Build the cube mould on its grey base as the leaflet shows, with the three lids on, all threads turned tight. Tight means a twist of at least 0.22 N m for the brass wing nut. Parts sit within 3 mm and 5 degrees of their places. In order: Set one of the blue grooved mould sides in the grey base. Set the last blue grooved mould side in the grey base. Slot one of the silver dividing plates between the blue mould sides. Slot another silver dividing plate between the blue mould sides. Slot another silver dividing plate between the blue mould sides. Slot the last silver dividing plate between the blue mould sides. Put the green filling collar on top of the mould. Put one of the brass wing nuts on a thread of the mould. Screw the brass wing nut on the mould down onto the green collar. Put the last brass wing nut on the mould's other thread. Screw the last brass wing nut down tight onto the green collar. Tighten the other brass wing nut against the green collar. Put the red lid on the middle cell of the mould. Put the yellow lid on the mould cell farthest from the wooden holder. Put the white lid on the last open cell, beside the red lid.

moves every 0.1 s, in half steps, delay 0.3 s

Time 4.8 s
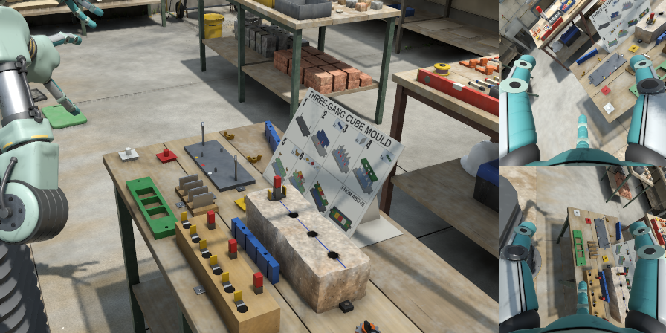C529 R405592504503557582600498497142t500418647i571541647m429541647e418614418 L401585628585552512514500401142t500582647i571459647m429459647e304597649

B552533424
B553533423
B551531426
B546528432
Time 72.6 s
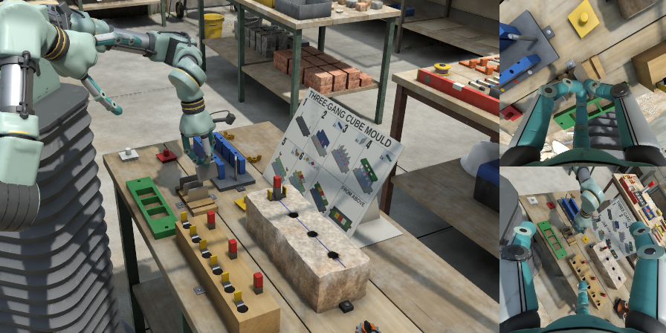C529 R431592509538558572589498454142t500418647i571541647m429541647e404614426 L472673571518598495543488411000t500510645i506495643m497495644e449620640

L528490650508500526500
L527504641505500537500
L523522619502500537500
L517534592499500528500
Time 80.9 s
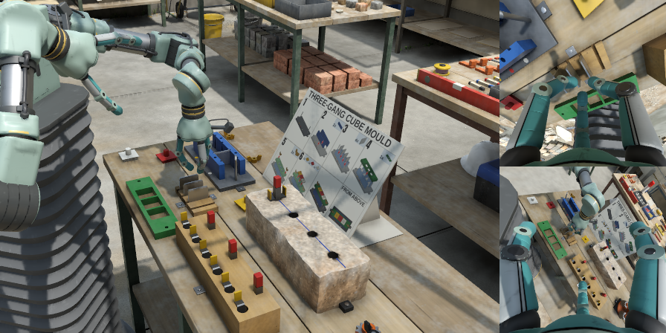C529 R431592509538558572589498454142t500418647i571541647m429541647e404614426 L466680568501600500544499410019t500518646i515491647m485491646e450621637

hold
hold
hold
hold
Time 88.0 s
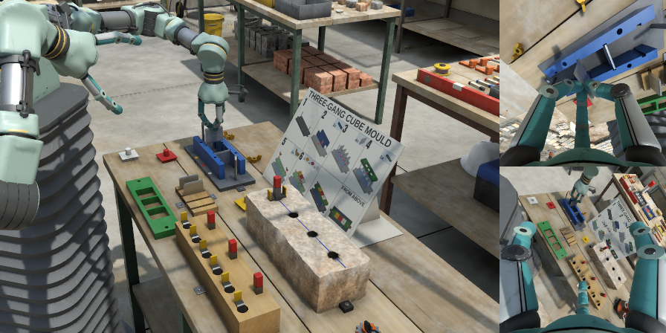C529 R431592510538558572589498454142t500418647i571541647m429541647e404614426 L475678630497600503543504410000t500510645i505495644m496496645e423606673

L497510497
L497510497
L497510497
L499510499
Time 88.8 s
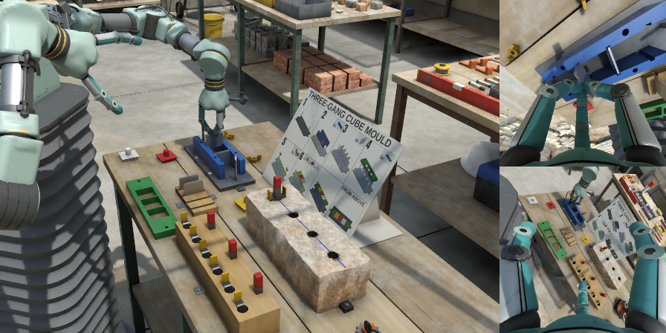C529 R431592510538558572589498454142t500418647i571541647m429541647e404614426 L475683630496600504543505410000t500510645i505495644m496496645e424608672

L497510497
L499510499
L497510500
L497510500
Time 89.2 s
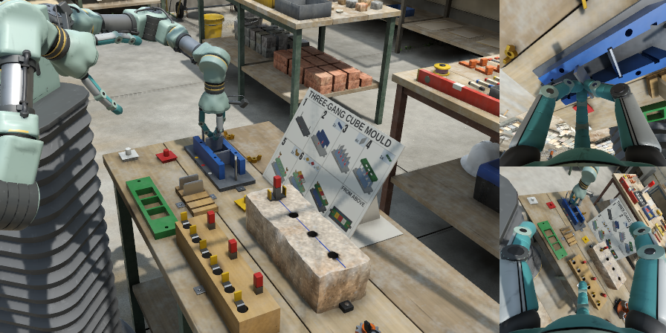C529 R431592510538558572589498454142t500418647i571541647m429541647e404614426 L475685630496600504543505410000t500510645i505495644m496496645e424609672

L496510499
L497510497
L497512497
L499512499
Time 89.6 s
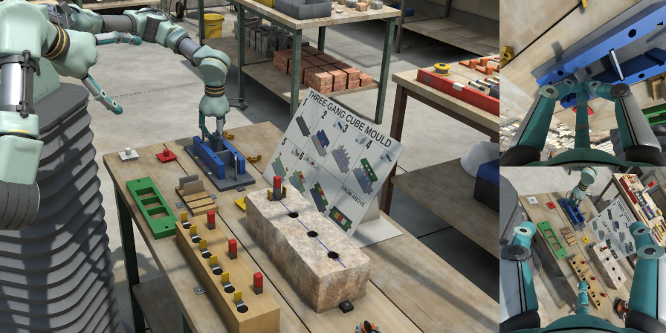C529 R431592510538558572589498454142t500418647i571541647m429541647e404614426 L475688630496600504543505410000t500510645i505495644m496496645e424610671

L499512499
L499508499
L496506499
hold
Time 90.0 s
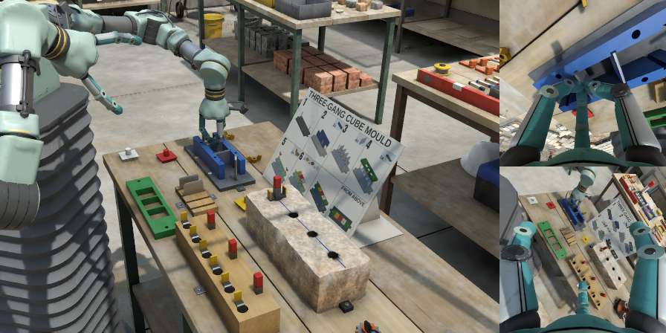C529 R431592510538558572589498454142t500418647i571541647m429541647e404614426 L475690630496600504543505410000t500510645i505495644m496496645e424612671

hold
hold
L497498500
L497500500
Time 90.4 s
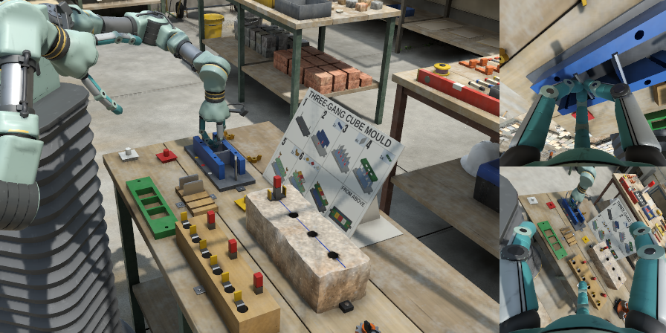C529 R431592510538558572589498454142t500418647i571541647m429541647e404614426 L475692630497600504543505410000t500510645i505495644m496496645e424612671

L497504500
hold
L499506499
hold
hold
L497506500t500471479
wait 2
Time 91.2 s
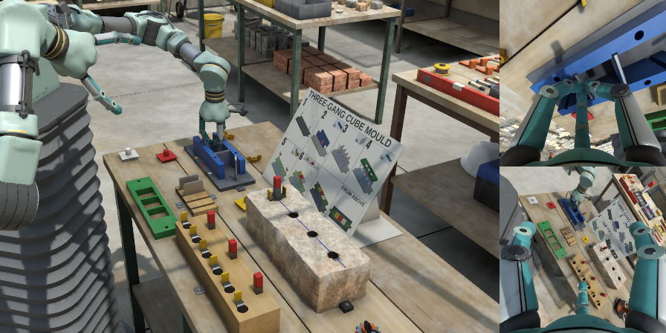C529 R431592509538558572589498454142t500418647i571541647m429541647e404614426 L475692630497600504543505410000t500510645i505495644m496495645e424613670

hold
L497510500
L497512500
hold
L497512500
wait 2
Lt500480487i476515480m525516478
Lt500495497i494504496m507504496
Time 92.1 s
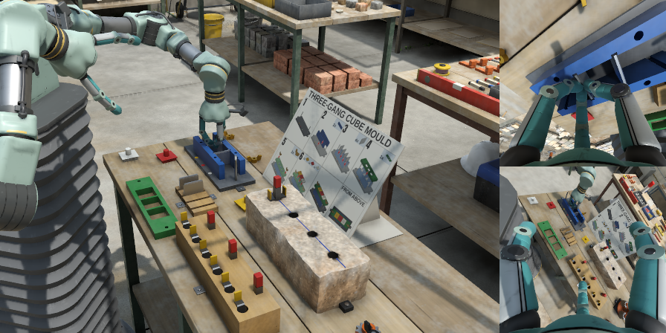C529 R431592509538558572589498454142t500418647i571541647m429541647e404614426 L475692630497600504543505410000t500510645i505495644m496495645e424613670

L497510500t500501500i501500500m499500500
L496506501t500502500i502499500m498499500
L496488501t500503500i502499500m498499500
L496466499t500503500i503499500m497499500
L495446491499500496500
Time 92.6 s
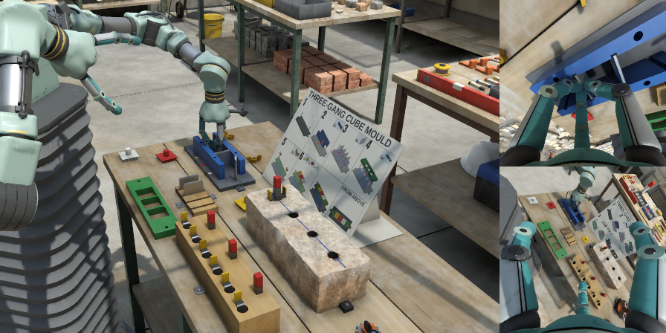C529 R431592509538558572589498454142t500418647i571541647m429541647e404614426 L475692630497600504543505410003t500511645i506494645m495494646e425613670

L491436476500500492500i503499500m495498500
L483436444500500477500i504499501m495498500
L475438413501500466500t500501501i505499501m495499500
L467446382498500463500t500502501i504499501
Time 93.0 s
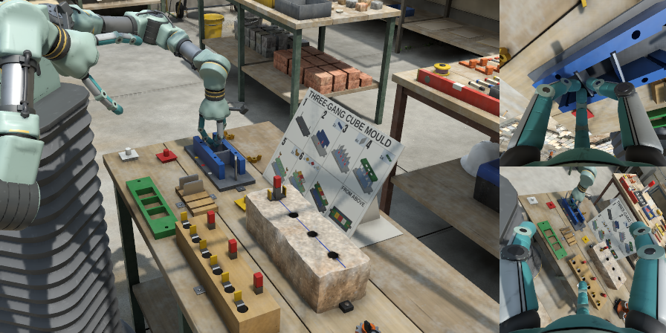C529 R432592510538558572589498454142t500418647i571541647m429541647e404614426 L475689630497600504543505410010t500515645i509493645m491493646e424611671

L463454361494500470500
L462466348492500489500i501500501
L463476344491500505500i501500501
L466490349494500523500
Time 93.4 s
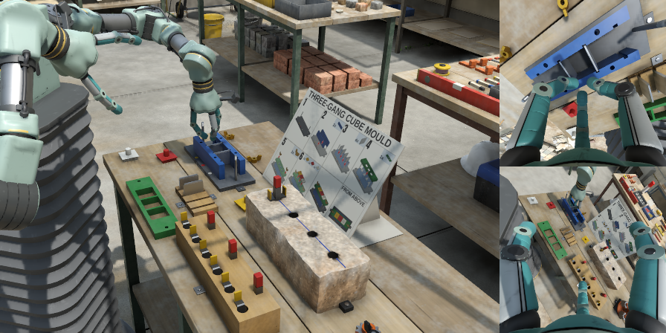C529 R431592510538558572589498454142t500418647i571541647m429541647e404614426 L472679618513599504543498410017t500516646i514491646m486491646e424609672

L469504364497500528500
L474520389498500527500
L479532418500500520500
L487540452
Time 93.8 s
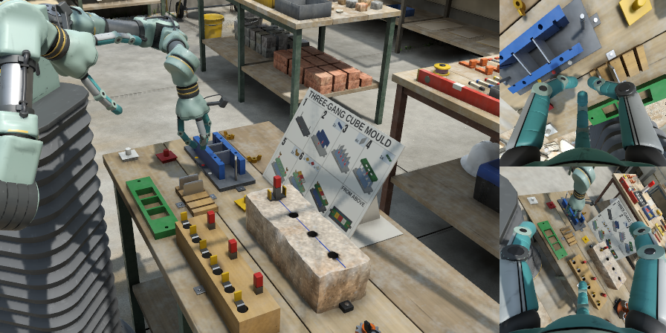C529 R431592510538558572589498454142t500418647i571541647m429541647e404614426 L466675592515599500543493410019t500517646i515491647m486491646e436615659

L492544477501500504500
L497534494
L497520500
hold
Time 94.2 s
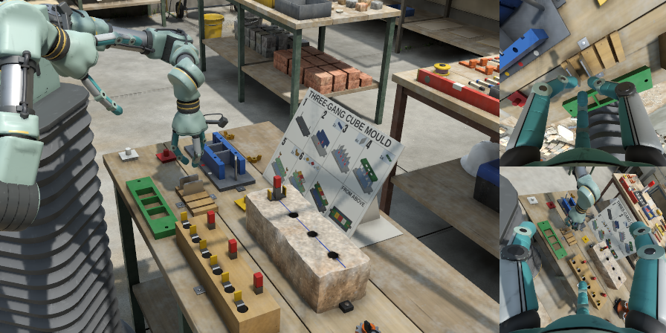C529 R431592509538558572589498454142t500418647i571541647m429541647e404614426 L462679576501600500544499410019t500517646i515491647m486491646e445620645

hold
hold
hold
hold
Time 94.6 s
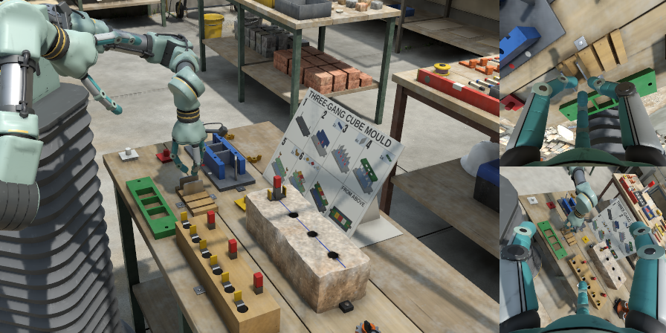C529 R431592510538558572589498454142t500418647i571541647m429541647e404614426 L462684575501600500544500410019t500517646i515491647m486491646e445623644

L499498501
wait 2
L499510504499500501500t500502500i501499500m498499500
L499524504
L499538504
L500542503i501500500
L499538501
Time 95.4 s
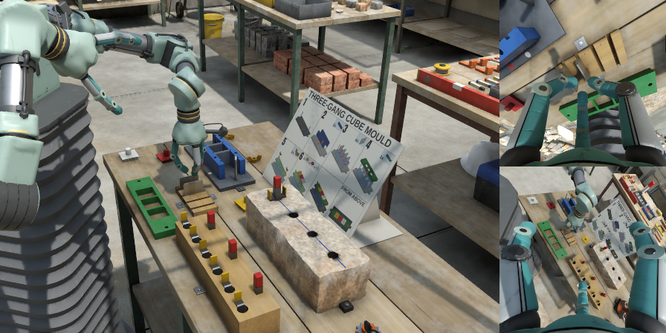C529 R431592509538558572589498454142t500418647i571541647m429541647e404614426 L462685575501600500544499410020t500518646i516491647m485491646e445623644

L499530501
L497516500
L497506500
hold
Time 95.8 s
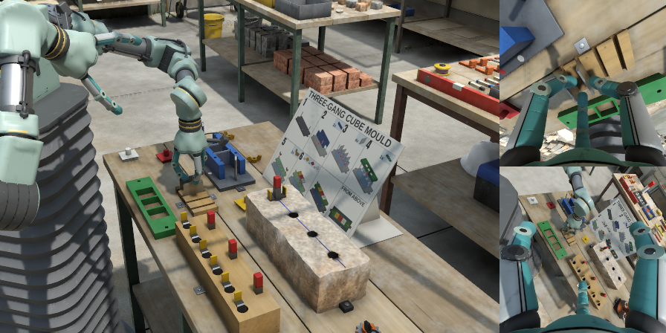C529 R431592509538558572589498454142t500418647i571541647m429541647e404614426 L462692576500600499544499410023t500519646i516490647m484490646e443627644

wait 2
Lt500495500i495503500m503502500
hold
Lt500495500m503502500
Lt500495500i495503499m504502500
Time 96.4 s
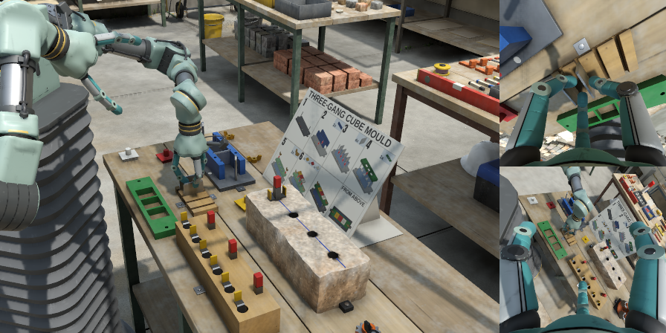C529 R431592509538558572589498454142t500418647i571541647m429541647e404614426 L462694576500600499544499410023t500519646i517490647m484490646e443628644

Lt500495500i495503499m504502500
Lt500501500i495503500m504502500
Lt500501500i495503500m504503500
Li495504499m504503500
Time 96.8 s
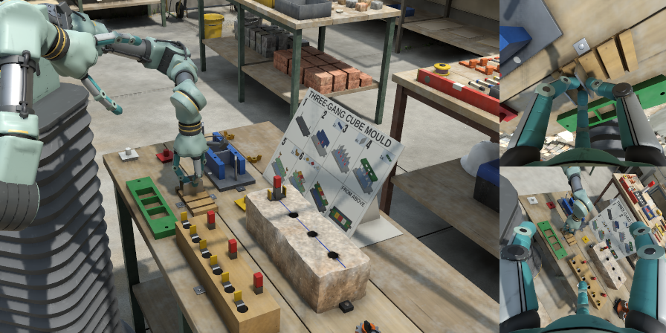C529 R431592509538558572589498454142t500418647i571541647m429541647e404614426 L462694576500600499544499410012t500513647i512493647m487492646e443628644

Li495504499m504503500
Li499501499m504503500
Lt500493497i492505495m507505496
Lt500479489i477514482m522513483
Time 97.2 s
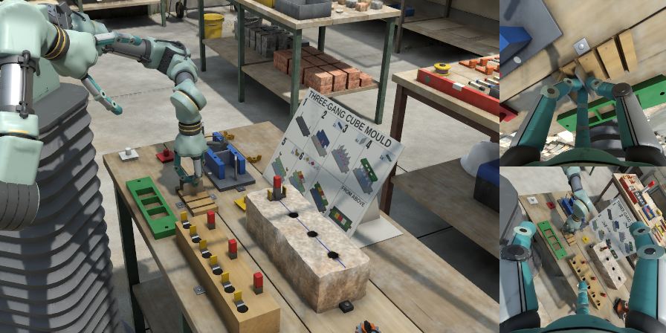C529 R431592509538558572589498454142t500418647i571541647m429541647e404614426 L462694576500600499544499410007t500514647i507495647m491494647e443628644

Lt500469479i465521466m533520466
Lt500467476i463522460m536521461
L497488500
L497470500
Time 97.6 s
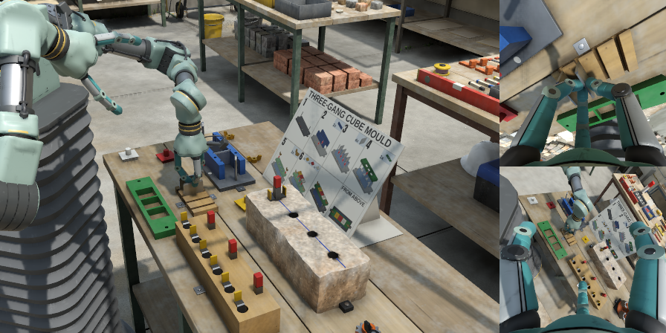C529 R431592509538558572589498454142t500418647i571541647m429541647e404614426 L462694576500600499544499410002t500513647i505496646m494496646e443628644

L500444506499500499500
L500418517499500493500
L501404541499500487500
L500400569499500479500
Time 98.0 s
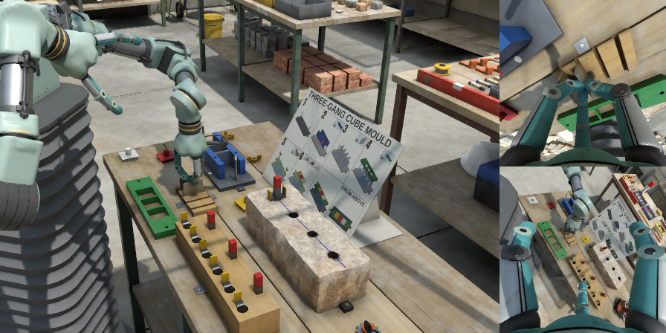C529 R431592509538558572589498454142t500418647i571541647m429541647e404614426 L462693576500600499544499410000t500511646i504496646m495496646e443627644

L502408600500500477500
L505420623502500476500
L509436639506500480500
L510454646509500486500
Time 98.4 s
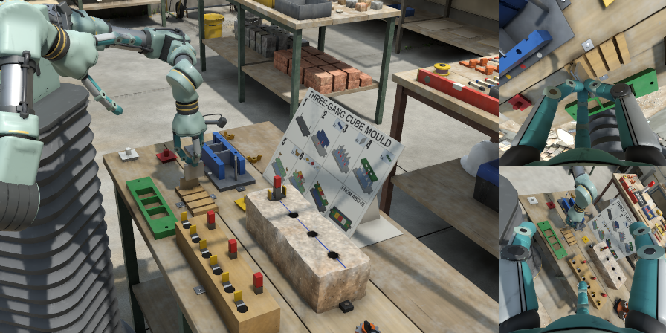C529 R431592509538558572589498454142t500418647i571541647m429541647e404614426 L463678581506600499543496410000t500511646i504496646m495496646e442619651

L513468649509500495500
L514480650507498504500
L514494647504498516500
L513506640500500525500
